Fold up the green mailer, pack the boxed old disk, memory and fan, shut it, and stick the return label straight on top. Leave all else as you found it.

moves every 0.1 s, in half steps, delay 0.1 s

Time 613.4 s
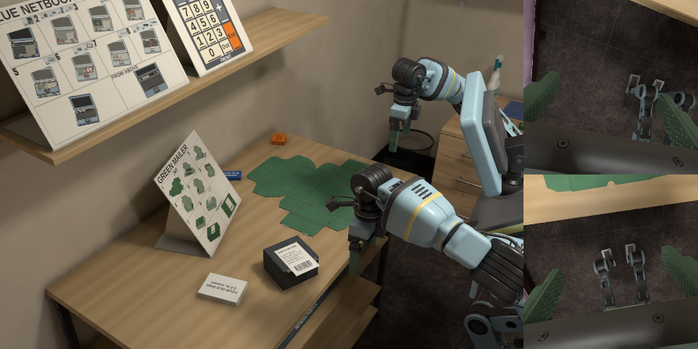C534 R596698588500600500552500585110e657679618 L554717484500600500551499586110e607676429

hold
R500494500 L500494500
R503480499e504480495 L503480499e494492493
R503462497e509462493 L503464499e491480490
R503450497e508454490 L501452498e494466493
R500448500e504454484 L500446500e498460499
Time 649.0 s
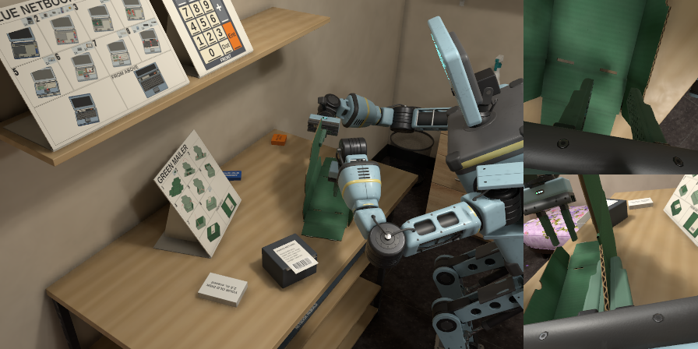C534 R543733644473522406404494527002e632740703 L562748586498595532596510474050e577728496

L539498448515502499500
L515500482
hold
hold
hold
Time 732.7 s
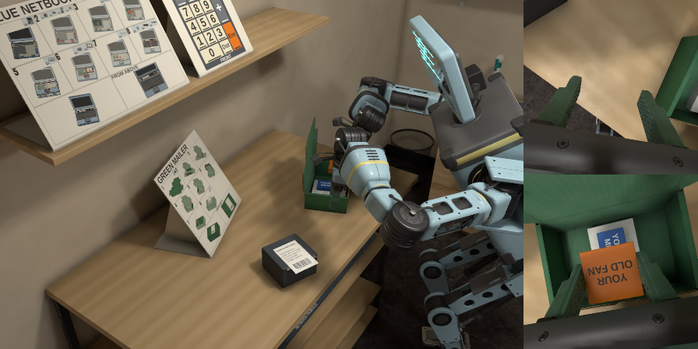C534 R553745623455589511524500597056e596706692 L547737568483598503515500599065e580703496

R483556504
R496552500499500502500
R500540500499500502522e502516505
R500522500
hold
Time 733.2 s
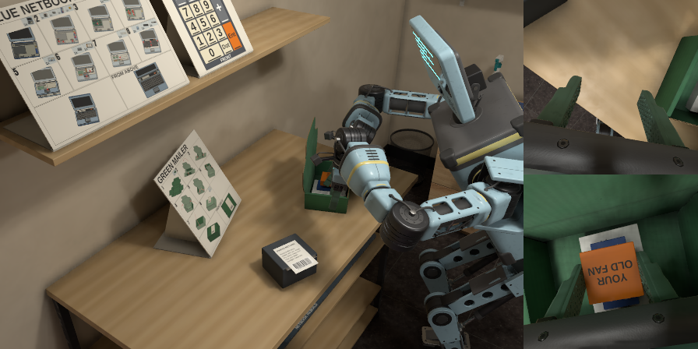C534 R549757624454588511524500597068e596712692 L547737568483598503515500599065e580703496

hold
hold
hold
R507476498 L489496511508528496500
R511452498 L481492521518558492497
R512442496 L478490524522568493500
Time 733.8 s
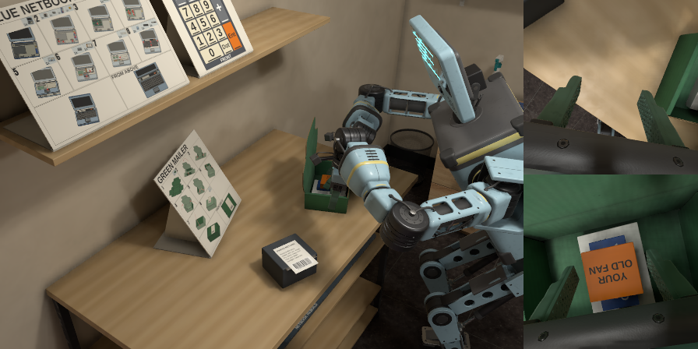C534 R550754624454588511524500597078e596710692 L545737570485598509529495596065e580705496

R515444501500496496497 L478488526525566501500
R518450532499474485500 L477488528528566506500
R520458567499450474496 L475488527528564511500
R527462587493436474500e562494602 L474486529530562516500e501520498
R534464592487434482496e578500606 L474484529533558521497e501518496
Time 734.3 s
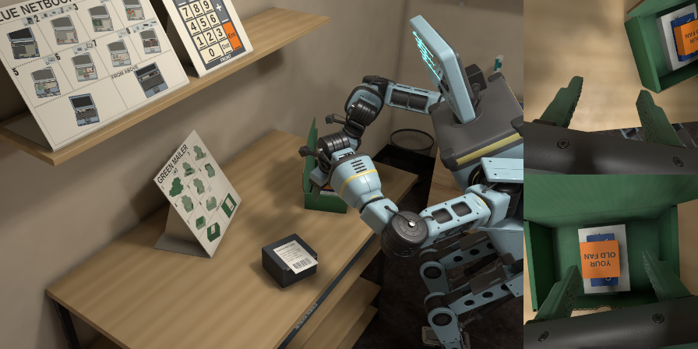C534 R555741633465594500498500600071e604705707 L539733577496592539579479557062e580711495

R536466591483434494500 L473484526534556528497
R532472587480436501496 L473484526534554534500
R519478580479440511500 L471484525535548539500
R505482572478442519497 L472484524532542540500
R488484562481446529500 L484492515520524527500
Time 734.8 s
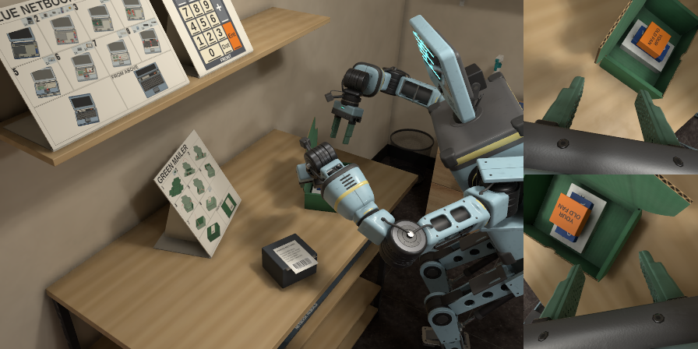C534 R562733657474590465443515581059e627712730 L531729584497574567600497508059e581719495

R469484555481450538500
R445480543482454547500 L500498500501502503500
R431480530485460550500
R451488516492476533500
hold
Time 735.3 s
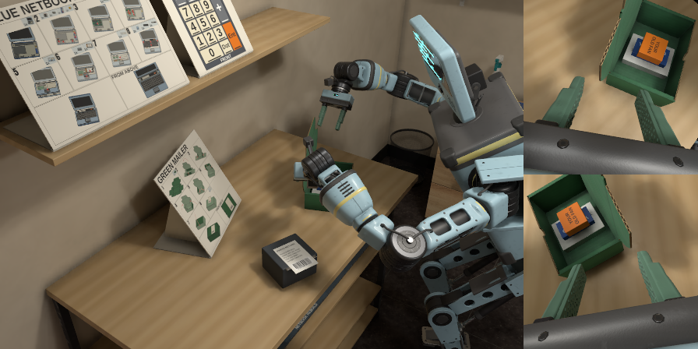C534 R550728668464571439412497548060e633719733 L530728585496570572600505500059e581720495

hold
L500500500
hold
hold
R494512487500498500494e494496498 L501514515500502500494
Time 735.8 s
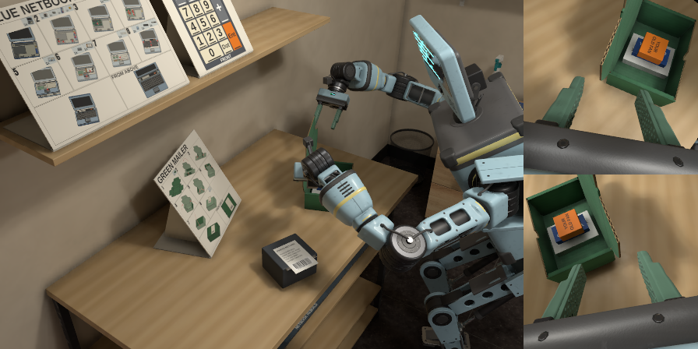C534 R549728669464570439412495547060e633719733 L530728585496570572600505500059e581720495

R486526474500494500487e483506489 L500528530500504500488
R482534470500492500500e476514485 L497534535500506500500
R483534470500492500494 L496532535500506500493
R485532471500494500500 L497532535
R486528474500494500500 L499528532500504500500
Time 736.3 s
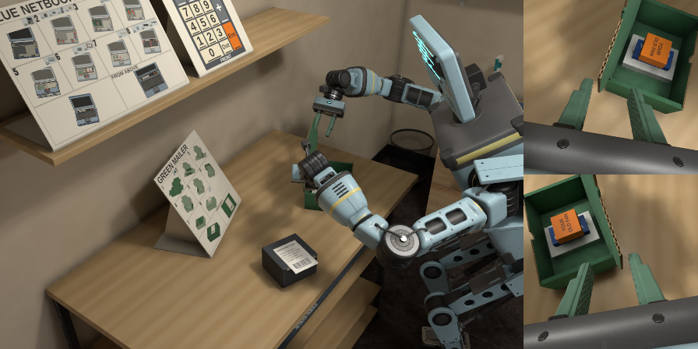C534 R546735662467570436409495541040e628722729 L529735593500570572600505496040e578724501

R491518484 L499518519
R496506494 L500506506
hold
R500500500500500500460 L500500500500500500460
hold
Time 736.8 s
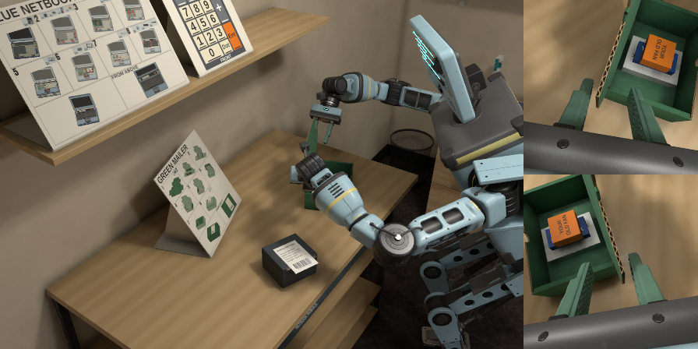C534 R544738659469570436408495540038e626723728 L529738596501570572600505494039e578725503

L500500500
hold
hold
hold
R502498501500502500500 L500498500500498500500
R507500498499516502500 L504500500501484503500
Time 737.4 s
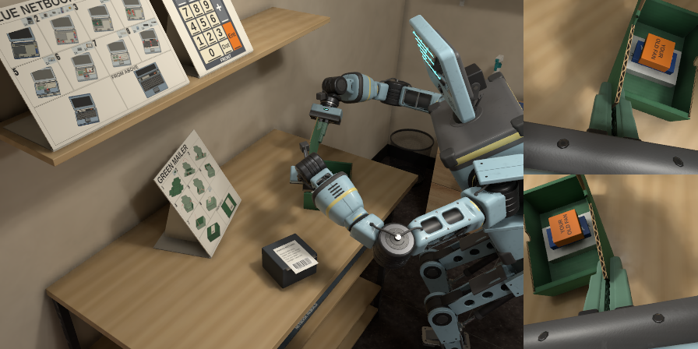C534 R544738659469570436408495540002e626723728 L529739596501570572600505494002e578725503

R510502495499530504500 L511502500501470503500
R513502494499536504500 L515502499503464503500e517496461
R511502493499536504500 L513502500503462503500
R509502493499536504500 L510502502503462503500
R510504491497536503500 L512502502503464503500
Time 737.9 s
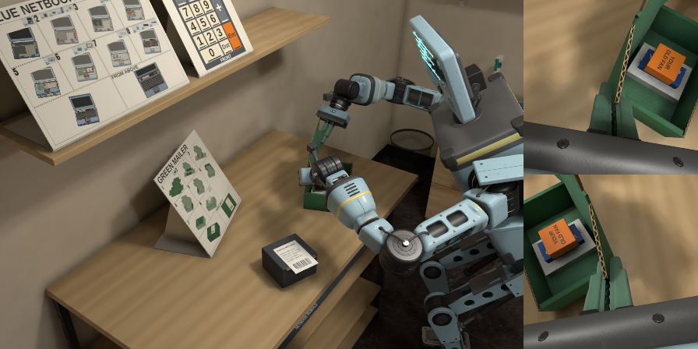C534 R547739658449568447423492564002e633723733 L532739597478567571597507523002e582725494

R510504491497538503500 L512502502503464503500
R510504491497536501500 L511502504504464501500
R508504490497536501500e489500494 L511502506504462501500
R506504489497536503500e483502489 L511502506504462501500
R506506489497536503500e476506485 L511502506504464501500
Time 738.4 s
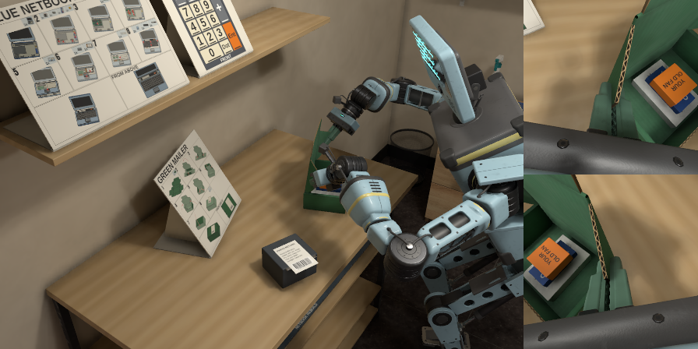C534 R549739655431564467451492587002e633723732 L535739598453564561583508555002e582726494

R506506489497534503500 L510502508504466501500
R505506487495536502500 L510502508506464502500
R505506487496536500500 L507504509506464502500
R503506486496534500500 L507502509506464502500
R503506486495534502500 L507502509506464502500
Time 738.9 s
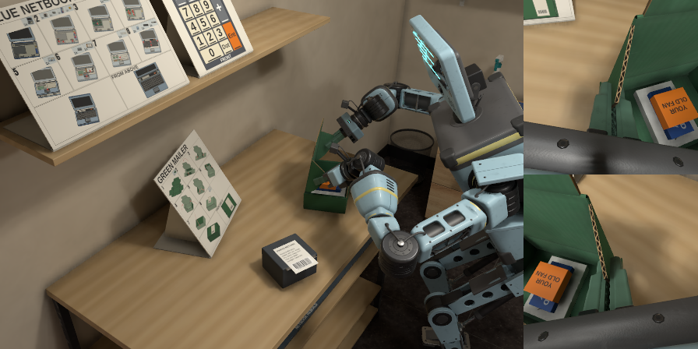C534 R551739652420560490484494598002e623727725 L538740599434560545559505580002e579729503

R502506488495534502500 L507502511506466502500
R500506487495534502500 L507502511506466502500
R501506485495534502500 L506502513506466502500
R501508485494532504500e458508452 L506502513507468505500e487504557
R502512488498522512500 L510506508508476514500e494508534
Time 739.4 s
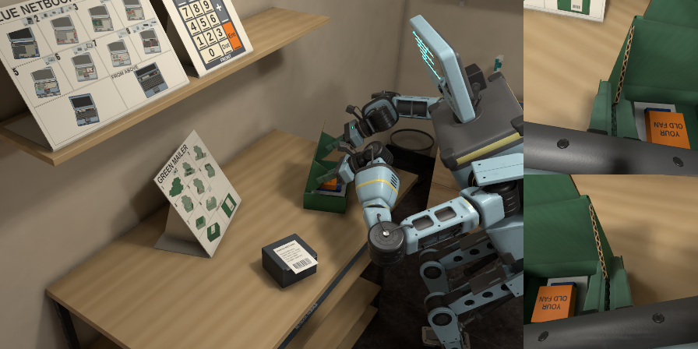C534 R551740649418555516518499598002e611730712 L539740602421556523528500596002e575732517

R508516490501512520500 L513510505507488522500
R512520492505504527500 L514516503508496531500
R514522492508500531500 L515518501507500533500
R513524494510498531500 L515522499506502534500
R513524494508498529500e510520502 L513520500505504532500
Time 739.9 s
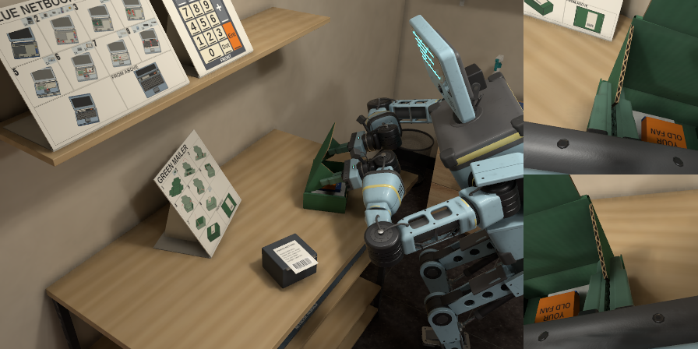C534 R554743648409532525527502596002e611737710 L543743602407533519519498598002e577739517

R508518495504498517500 L509514504503502520500
L503506503500502506500
hold
hold
R499508497
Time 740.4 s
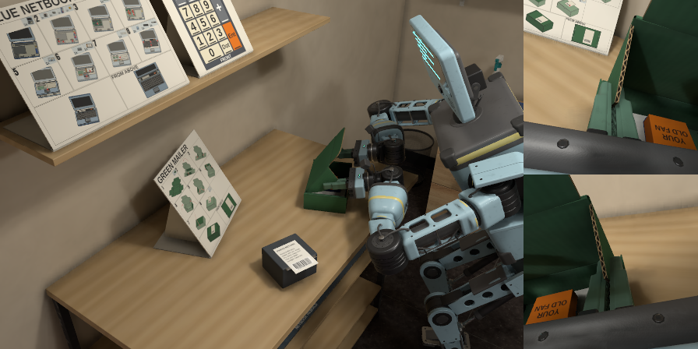C534 R555745647405519526527503596002e612738710 L544745601404520520520497598002e578742516

R492508493 L496502499498500499500 B498500497
R482508487501494496500 L488502491498498499500 B495501493
R473508481501492496500 L482502485498496499500e499490487 B491502488
R466508477501492496500 L477502481498496499500 B489502484
R463508473500492496500 L474502478498494499500 B488503482
R463506473500492496500 L476502478498494499500 B488503482
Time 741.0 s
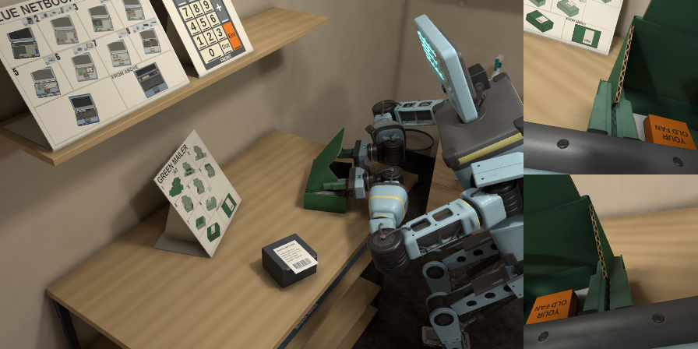C534 R555745647405519526527502596002e620738709 L544746601404520520520497598002e579740516

R465506474500492496500 L478502479498496499500 B488502483
R472506479501492496500 L480502484498498499500 B490501486
R482506487501494496500e493492495 L488502491498498499500 B493501490
R490508492e494492498 L493502497
hold
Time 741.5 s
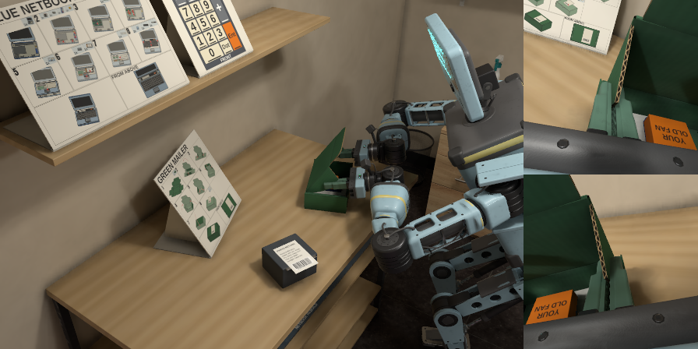C534 R556745648405520526527502596002e627737708 L545745602404521520520497598002e581740516

R497508497
hold
hold
R497506497501496496538
hold
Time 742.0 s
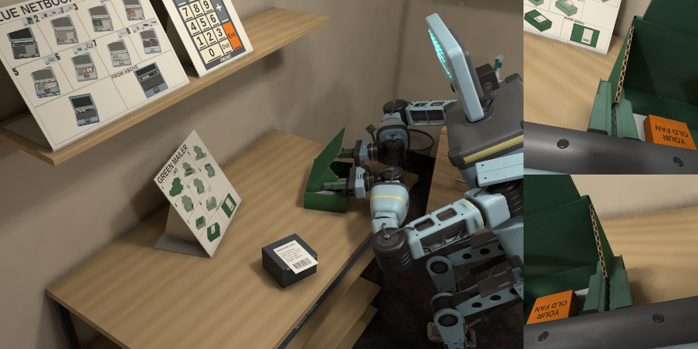C534 R556745648406520526527502596003e626737708 L544746602404520520520497598002e581740516

hold
hold
hold
hold
R513496500501500498510
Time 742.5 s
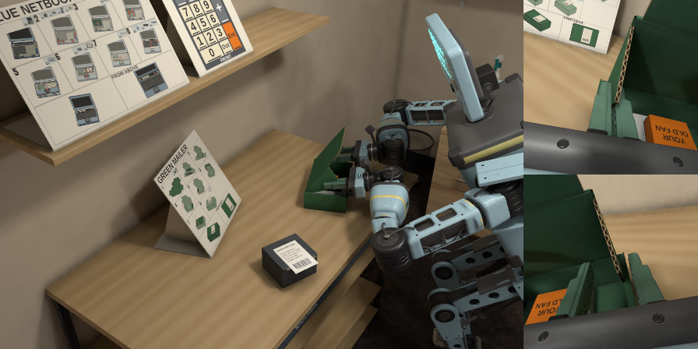C534 R556745647405521525526501597040e627737708 L544746602404521521521497598002e581740516

R549486501503498493500
R567476504509494486509e509480521
R550472515515488478500e514460531
R525472524519486473500e517452534
R515472527519486471500e518448532
